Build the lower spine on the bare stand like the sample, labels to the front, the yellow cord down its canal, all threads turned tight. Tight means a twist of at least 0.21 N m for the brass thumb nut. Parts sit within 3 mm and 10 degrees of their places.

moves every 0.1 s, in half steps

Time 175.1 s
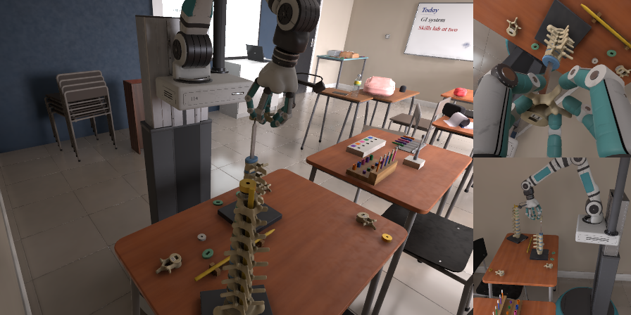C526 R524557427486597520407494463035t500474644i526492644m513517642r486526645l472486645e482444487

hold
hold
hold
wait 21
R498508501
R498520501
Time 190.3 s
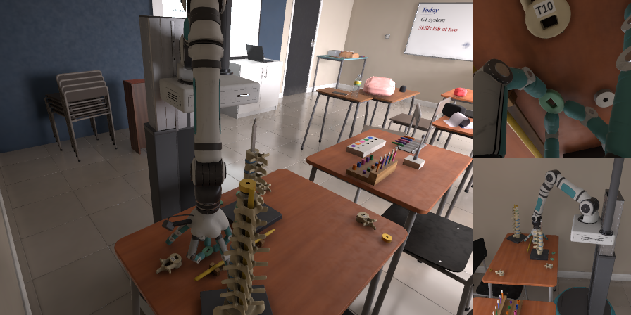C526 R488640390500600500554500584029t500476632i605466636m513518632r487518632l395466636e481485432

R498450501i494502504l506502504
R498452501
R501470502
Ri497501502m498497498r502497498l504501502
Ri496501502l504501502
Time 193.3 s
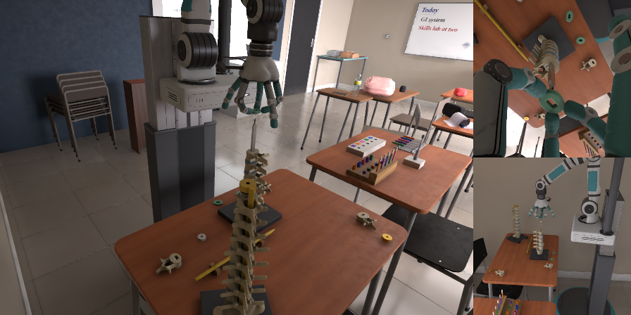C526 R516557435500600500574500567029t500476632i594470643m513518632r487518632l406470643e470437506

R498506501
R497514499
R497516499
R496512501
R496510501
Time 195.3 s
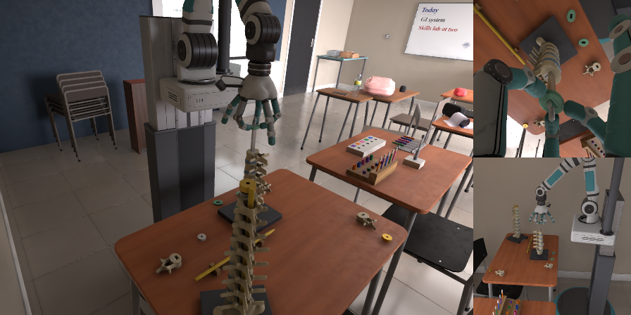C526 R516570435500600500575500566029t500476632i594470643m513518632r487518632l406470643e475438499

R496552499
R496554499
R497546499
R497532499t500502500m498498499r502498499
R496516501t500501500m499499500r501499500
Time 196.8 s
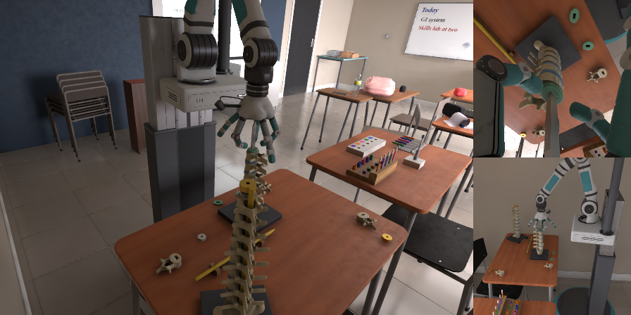C526 R516581435500600500575500566044t500470632i607465634m518524632r482524632l393466634e481440490

Ri506498495l494498495
Ri505499496l495498496
hold
R498498501
R498488501
R498478501
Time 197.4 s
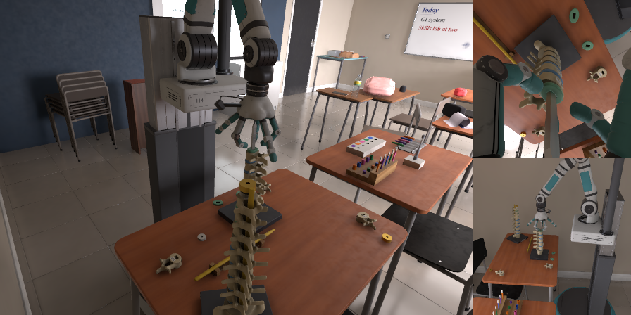C526 R516581435500600500575500566044t500470632i613464629m518524632r482524632l387463629e480440490

R498476501
R496478501
R497486499
hold
hold
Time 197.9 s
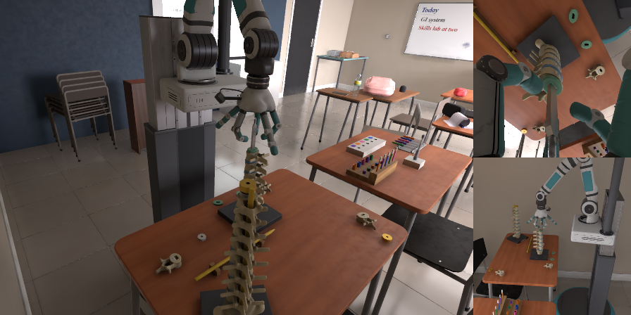C526 R516576435500600500575500566044t500470632i613464629m518524632r482524632l387463629e478439493

Rt500500501m500500501
Rt500493506i496501503m504506506r496506506l504501503
Rt500477514i488504510m515521515r485521515l512504510
Rt500455515i479506514m525535515r475535515l521507514
Rt500451509i477507514m529541508r470540508l522507514
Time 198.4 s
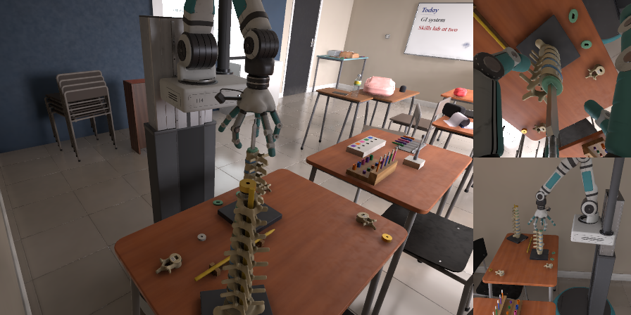C526 R516576435500600500575500566107t500437649i598468640m536550649r464550648l402468640e478439493

Rt500464501m520527501r480527501l517506509
Rt500482497m512516497r488517497l509503504
Rr495507498
hold
Rt500505499i497501500m500500499r501499499l502500500
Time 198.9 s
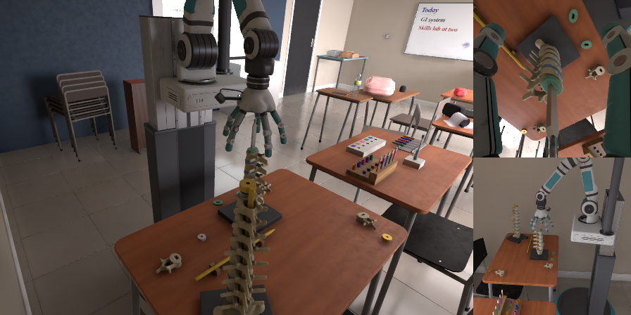C526 R516576435500600500575500566158t500411647i586472646m552572647r447573647l415472647e478439493

R506498500500504500500t500509500i494502500m497496500r504495500l505502500
R517498500500508500500t500512500i492503500m495493500r505493500l508503500
R532500500500512500500t500510500i491503500m494492500r506492500l509503500
R544500498500516500500t500507500i490503500m494492500r506492500l510503500
R556498498499522498500t500505500i490503500m494492500r506491500l510503500
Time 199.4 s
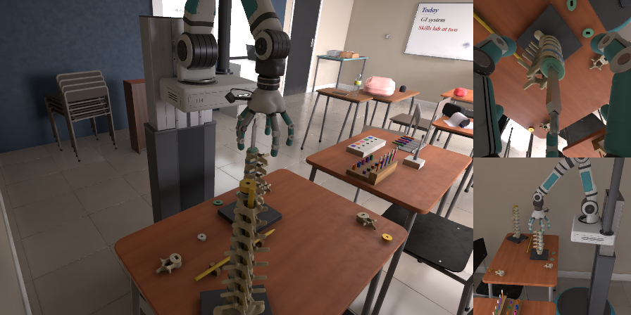C526 R524577435499600500582500558135t500426647i573476647m545562647r456561647l427476647e481440491

R566498496499526498500t500503500i490503500m494491500r506491500l510503500
R573498496500528500500t500504500i489504500m494491500r507491500l511503500
R575500496500530500500t500505500i489504500m494491500r507491500l511503500
R575498496499530498500t500507500i489504500m493491500r507491500l511504500
R573498496499530498500t500508500i489503500m493491500r507491500l510504500
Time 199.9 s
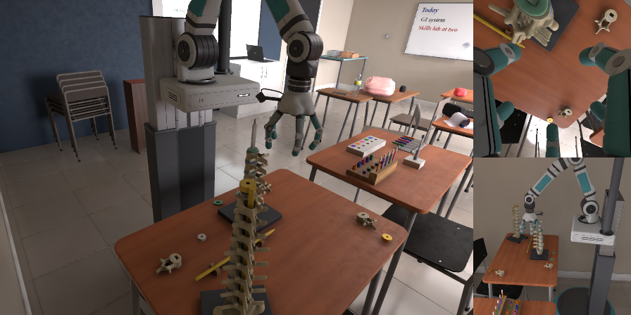C526 R545576434500600500594500534107t500434647i557482647m535548647r465548647l443481647e491443486

R573500496499530498500t500508500i489503500m493491500r507491500l511504500
R572504494499530498500t500508500i489504500m493491500r507490500l511504500
R571508492501530497500t500508500i489504500m493491500r507490500l511504500
R571512491502530499500t500509500i489504500m493490500r507490500l511503500
R570516489500530500500t500510500i488504500m493490500r507490500l511503500
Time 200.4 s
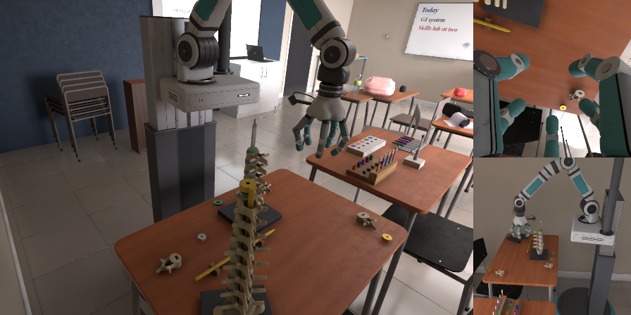C526 R565579432499600500600501506076t500447647i541487647m525535647r476534647l459487647e503450481

R568522487499532498500t500511500i488504500m493490500r507490500l512503500
R564528484499532498500t500511500i488504500m493490500r507490500l512504500
R561534481499530498500t500511500i495502500m496495500r503495500l506502500
R559538480499530498500t500511500i495502500m496495500r503496500l505502500
R556540479499530498500t500511500i497501500l504501500
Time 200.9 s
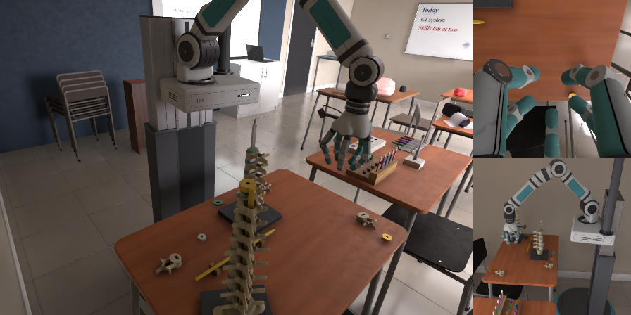C526 R583588427500600500597501476048t500464647i529491647m518524647r483524647l471490647e517461474

R554544477499530498500t500506500
R552546478499530498500t500506499m499499499
R549548477499530498500i495501498m497496498r503496498l505502498
R549546477499528498500t500503500i499500500m500500499r500500499l500500499
R549546477500528500500l499500500
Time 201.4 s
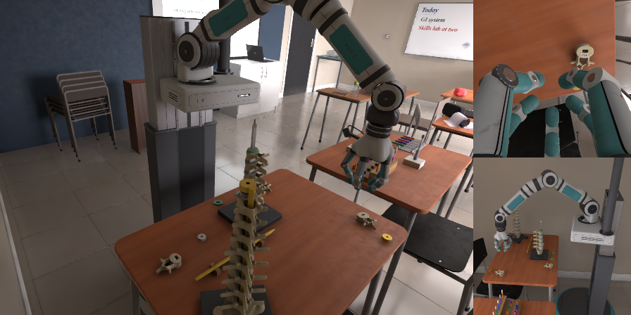C526 R598601421500600501587501451038t500472647i525492646m515522646r484521646l475492646e529476468

R551546476500530500500
R551548476499530498500
R549548477497528499500
R549546477497528499500i501500500
R550546479499530498500
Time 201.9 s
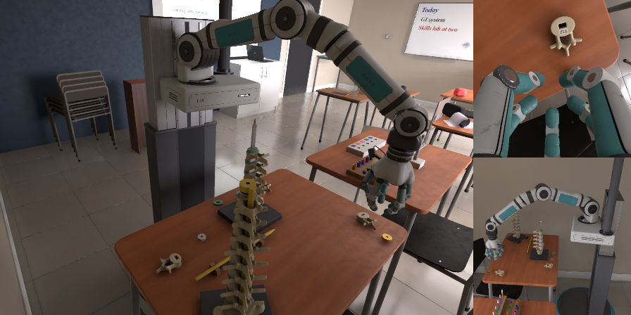C526 R612615414499600500570501429040t500472647i526492647m516523646r483523646l474491647e538498463

R546548480499526498500
R538550483499522498500
R526548489499516498500
R514542493499510498500
R505530496
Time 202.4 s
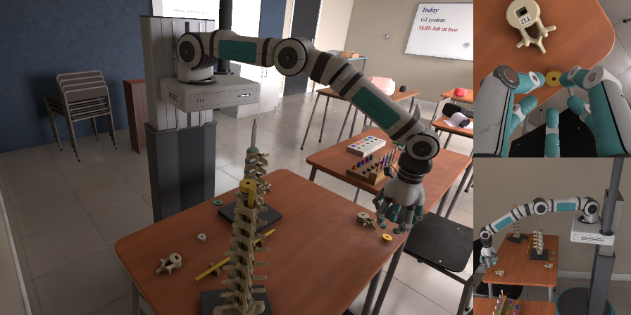C526 R620628411499600500558501418040t500472647i527492647m516523646r483523646l474491647e542521461

R499520498
R498510501
hold
hold
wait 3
R496496501
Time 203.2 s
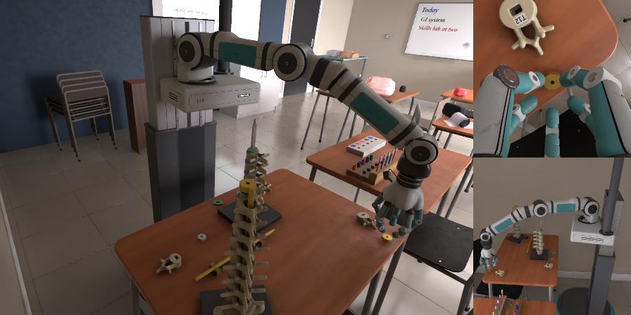C526 R621630411500600500558500418040t500472647i527492647m516523646r483523646l474491647e542525461

hold
hold
R496496501
hold
R496498501
R498510501
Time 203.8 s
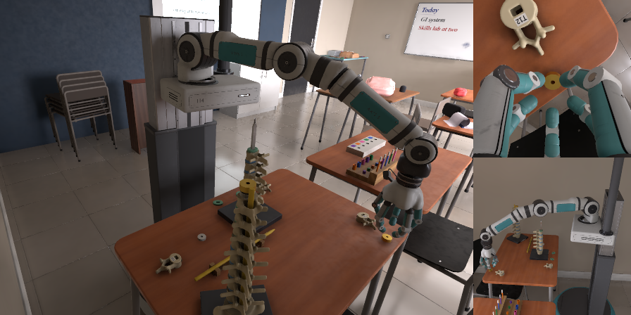C526 R621630411500600500558500418040t500472647i527492647m516523646r483523646l474491647e542524461

R498522501
R496530501
R496532501
R496530501
R496522501
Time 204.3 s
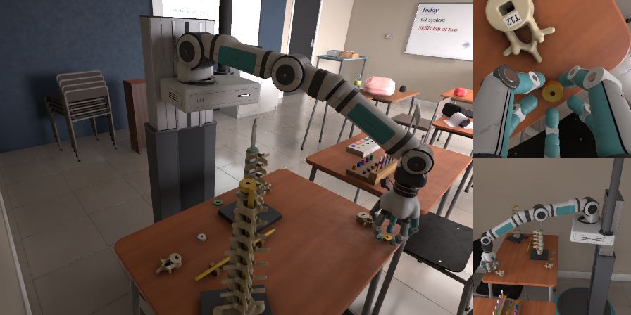C526 R621638411500600500558500418040t500472647i527492647m516523646r483523646l474491647e542534461

R496512501
hold
hold
Rt500502500i498500500m500499501r500499501l502501500
Rt500506500i495501500m498496501r502497501l505502500
Rt500509500i491503500m496494500r505494500l508503500
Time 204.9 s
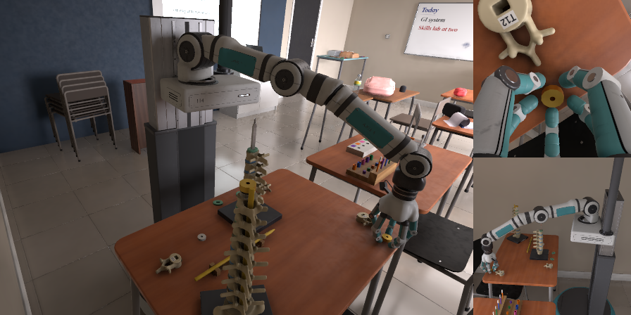C526 R621640411500600500558500418038t500474647i525492647m516522647r484522647l475492647e542536461

Rt500506500i495502500r505494500l505502500
Rt500506500i494502500m496495500l506502500
Rm497496500r503495500
Rt500502499i497501499m499498499r502497499l503501499
Rt500505497i493502496m496494496r505493496l506502496
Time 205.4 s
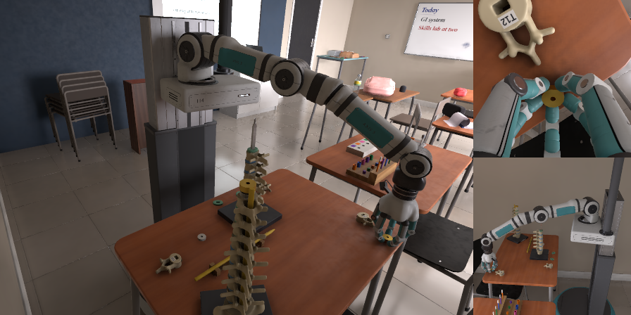C526 R621640411500600500558500418025t500481648i519494648m512517648r488517648l482494647e542536461

Rt500508495i490504494m494492494r507490493l510503494
Ri490504494m493491494
R496494501t500508495i489504494r507490493
R496482501l510503495
R498468501t500508496
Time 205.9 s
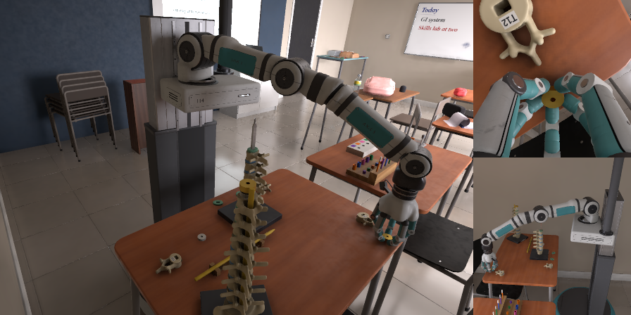C526 R621639411500600500558500418023t500482646i518494646m512516646r488516646l483495646e542534461

R498454501
R496448501
R496452501
R496464501
R496480501
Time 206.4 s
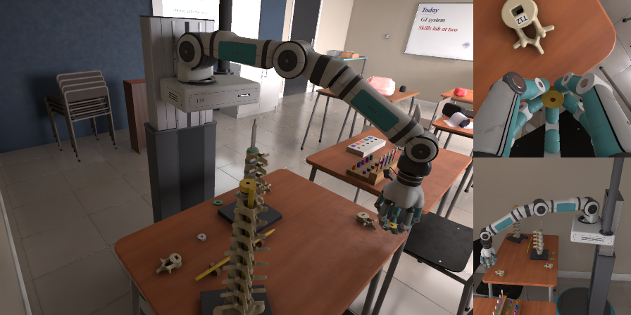C526 R621628411500600500558500418023t500482646i518494646m512516646r488516646l483495646e542523461

hold
hold
hold
R482498496
R463502490
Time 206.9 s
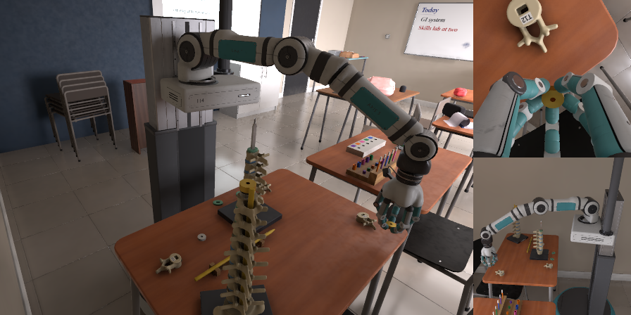C526 R618628410500600500558500418023t500482646i518494646m512516646r488516646l483495646e542521461

R442506484
R433512483
R444518485
R464524493
R480530496i490505494m494491494l509503495
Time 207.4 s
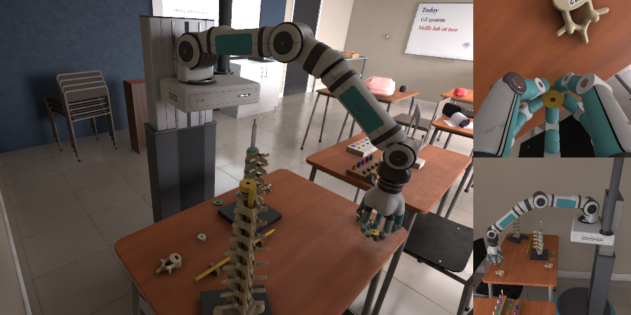C526 R606633407500600500558500418023t500482646i518494646m512516646r488516646l483495646e538512457

R489530499
R496528499
R498524501t500506497i492504496m496493496r506493496l507502497
R498514501t500502499i497501499m498498499r502497499l502501499
R498502501t500499500i501500500m500501500r499500500l499500500
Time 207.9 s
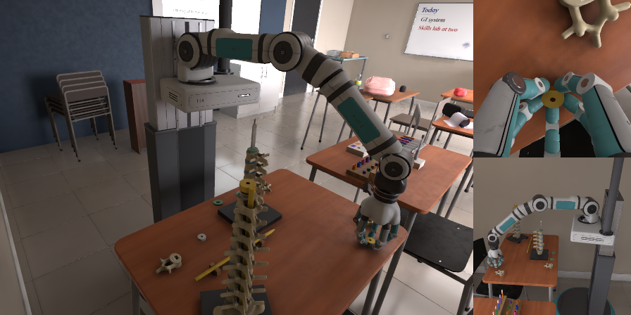C526 R605640406500600500558500418024t500481646i518494647m512517646r488517647l482495646e538518456

hold
Rt500499500m501500500r500501500l499500500
Ri501500500m501500500
Rt500497500i503499500m502502500r499502500l497499500
Rt500493500i508497500m504506500r496506499l493498500
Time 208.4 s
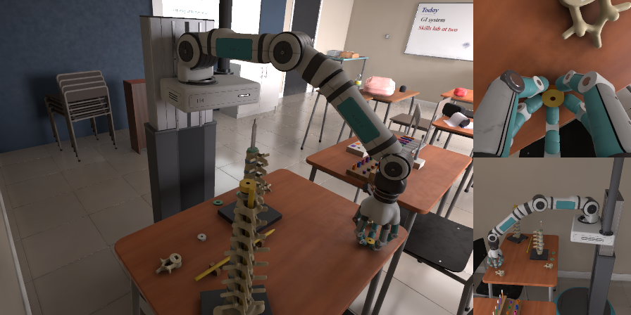C526 R605640406500600500558500418029t500478647i521493646m514518646r487519647l480494646e538518456

Ri507498500l493497500
Rm502503500r497503500l495498500
Rt500498500
hold
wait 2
R498478501
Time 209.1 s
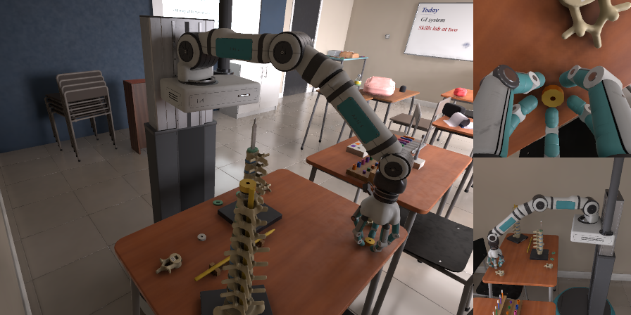C526 R605640406500600500558500418040t500472647i527491647m516522646r483523647l474492646e538518456

R499458503500504500500t500498500i502500500m501502500r499502500l498499500
R503448508500526500500t500494500i505498500m503505500r497504500l495498500
R507454514500550500500t500491500i508497500m505507500r495507500l491497500
R513466519503572501500t500490500i510497500m507509500r494509500l489497500
R514478523503588501500t500492500
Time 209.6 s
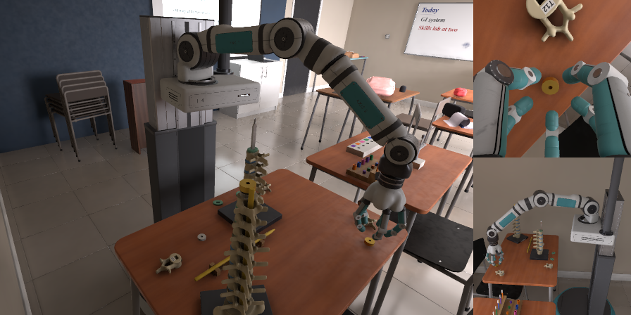C526 R607629409500600501528501404056t500464647i534489647m521529646r479529647l466489646e538510458

R515482525501594502500l495498500
R515482526501594504500
R515482526503594503500i501499500
R515482525501594502500
R514482523501594502500
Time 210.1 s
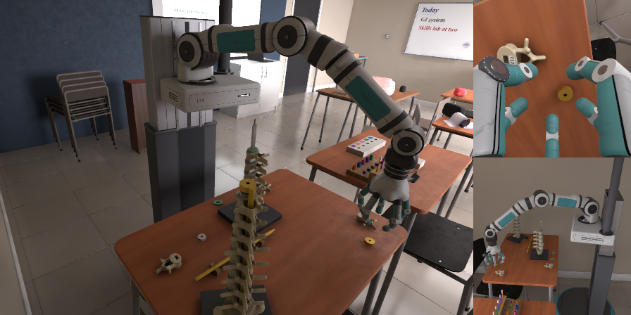C526 R612625416499600503444501417066t500459647i538487647m524533646r476533647l461487646e540508462

R515486525501594504500
R515494525501594504500
R514506523499588504500
R508520518499564504500
R504528511501536502500
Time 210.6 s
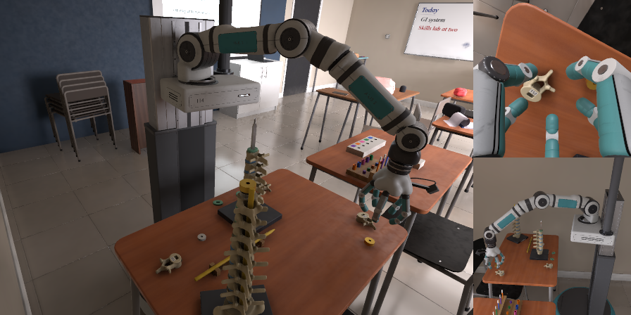C526 R616626422497600504402498481066t500459647i539487647m524533646r476533647l461487646e543511464

R499518504500516500500
R498504501
hold
hold
R498512501
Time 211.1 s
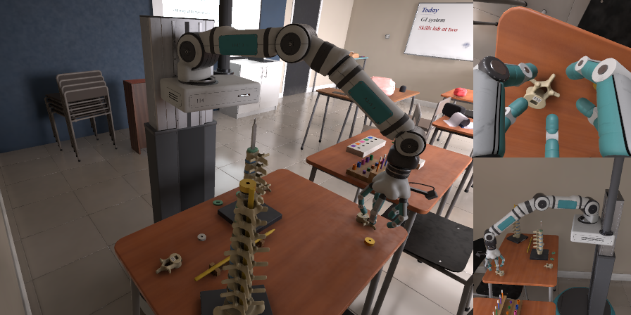C526 R617629422498600505401498488066t500459647i539487647m524533646r476533647l461487646e543513464

R498528501
R498536501
R498536501
R496532501
R496526501t500502500i498501500m499499500r501499500l501501500
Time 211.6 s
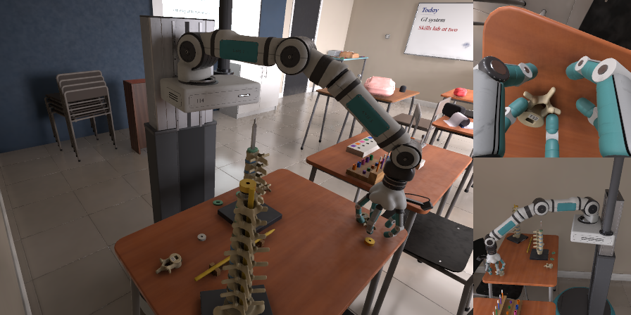C526 R617638422497600505401498488066t500459647i539487647m524533646r476533647l461487646e544521464

R496514501504500501500t500505500i495502500m497497500r503496500l504502500
R496504501507500502500t500508500i492503500m495494500r505493500l508503500
R495502504510500503500t500510500i490503500m494492500r506491500l510503500
R494502506510500503500t500505500i496501500m497496500r500499500l501500500
R494504506508500504500t500501499i498501499m499498499r501496498l503502498
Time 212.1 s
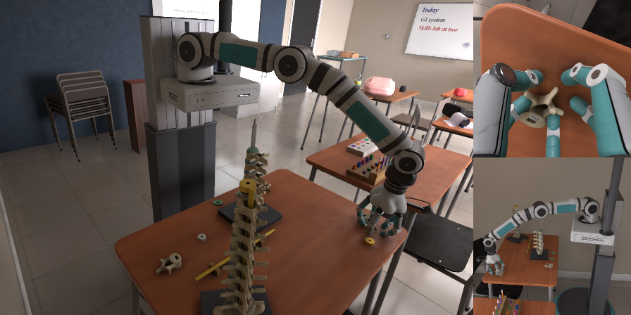C526 R617639422496599511401497488049t500469647i530490646m519526646r481529647l467487647e543527463

R494504506508500504500t500502498i496501497m498496497r503492496l507505496
R494502508508500504500t500504497i493502496m496494496r505490495l510505495
R494500506506500504500i494502498
R495498504505500502500l506506497
R496494501i499500500m499499500
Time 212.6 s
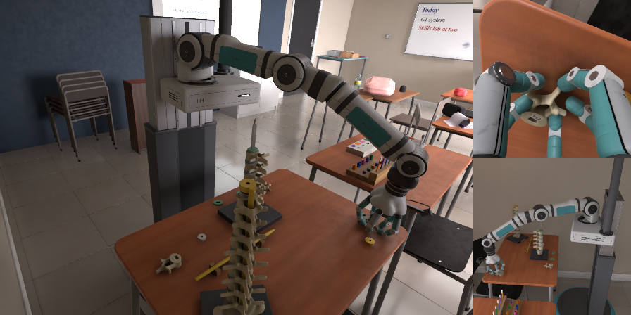C526 R616640424493598516401495488039t500472644i523492642m515520642r486527644l472486644e543533462

R496482501
R498468501
R496456501
R496450501
R496454501
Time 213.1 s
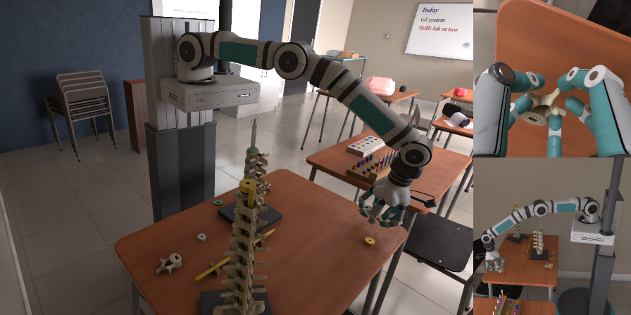C526 R616631424493599516401495488039t500473643i523492642m515520643r486527644l472486644e543524462

R496464501
R496480501
hold
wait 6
R498496501
hold
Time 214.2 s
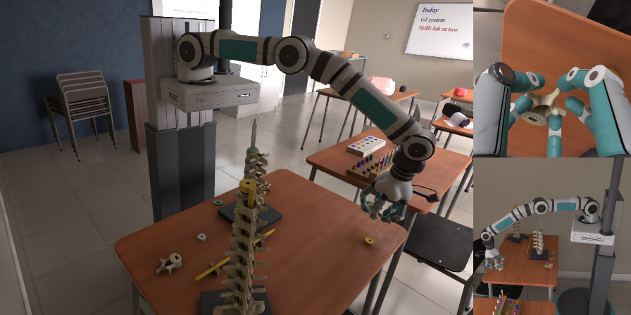C526 R616628424493598516401495488039t500473643i523492642m515520643r486527644l472486644e543520462

hold
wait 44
R481484500500498500500
R463466502500496500500
R440442504500494500500
R422430508503494501500
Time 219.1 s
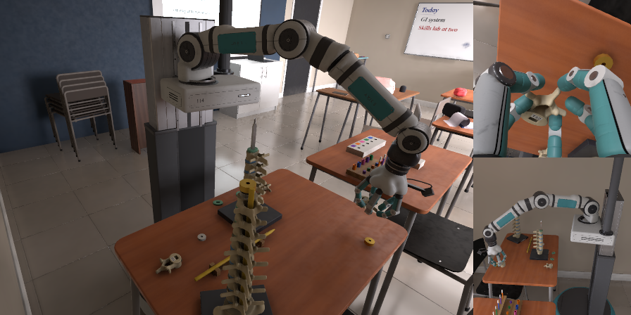C526 R609622424492598515401494485039t500473643i523492643m515520643r486527644l472486644e540507462

R412420509503494501500
R408418508503492501500
R405414507501492502500
R406414509501492502500
R406414509503492503500
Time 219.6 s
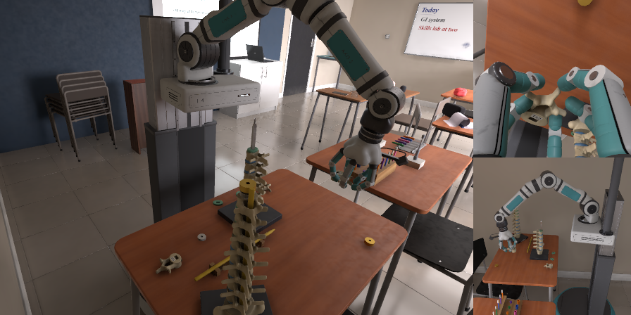C526 R585600426491598516402494479039t500473643i523492642m515520643r486527644l472486644e526476465

R407416506503492503500
R406416505503492503500
R405416507503490503500
R405414507503490503500
R407414506503492501500
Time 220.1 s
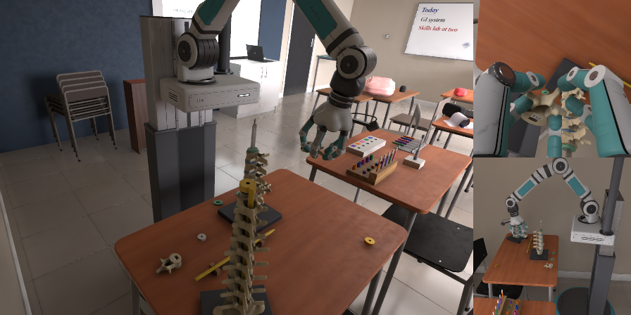C526 R560578428488598517405494471039t500473643i523492642m515520643r486527644l472486644e507455473

R407416506503492501500
R405416507503492503500
R403418508501492504500
R401424506501492504500
R399438507503492503500
